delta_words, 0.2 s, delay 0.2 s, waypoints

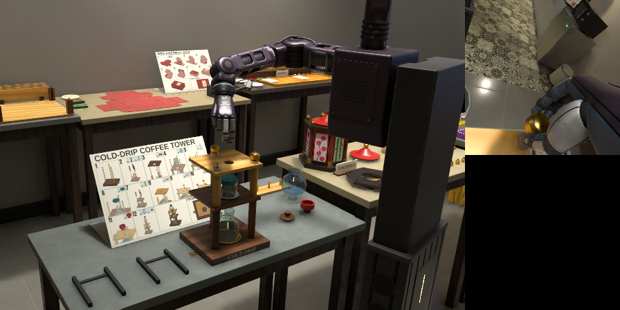R 0 399 1300, 1 100 0, 6 0 -100, 22, tips 13 20 104, 21 54 106, 5 56 105, -8 35 47, -18 35 43. Base. Camera 777, 1 33 94, 100 -3 0

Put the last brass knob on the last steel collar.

R left 27 down 33 near 13 tipaway 0 close 14t500510498i499494498m501495498r499501499l500500500 B500500500
